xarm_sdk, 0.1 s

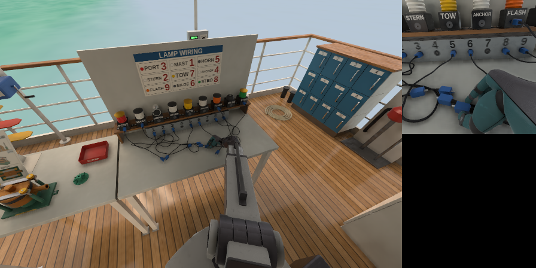R 638 -224 18, 27 58 -77, 91 -42 0, 4, tips 15 30 122, 16 63 122, 6 37 87, -8 31 78, -18 32 70. Base. Camera 27 134 836, 64 -31 -71, -44 -90 0
arm.set_servo_cartesian([638.1, -223.6, 17.9, -179.9, -39.8, 65.4])
arm.set_gripper_position(40)
arm.move_thumb(15.3, 30.4, 122.1)
arm.move_index(15.9, 63.0, 122.2)
arm.move_middle(6.0, 36.5, 86.9)
arm.move_ring(-8.5, 31.4, 78.2)
arm.move_little(-18.0, 32.0, 70.0)
base.move(0.0, 0.0, 0.0)

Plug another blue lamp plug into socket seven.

arm.set_servo_cartesian([637.9, -223.8, 17.9, -179.9, -39.8, 65.4])
arm.set_gripper_position(13)
arm.move_thumb(15.2, 34.9, 122.1)
arm.move_index(15.8, 63.6, 122.3)
arm.move_middle(5.8, 36.8, 86.8)
arm.move_ring(-8.8, 30.9, 77.3)
arm.move_little(-17.8, 32.2, 70.6)
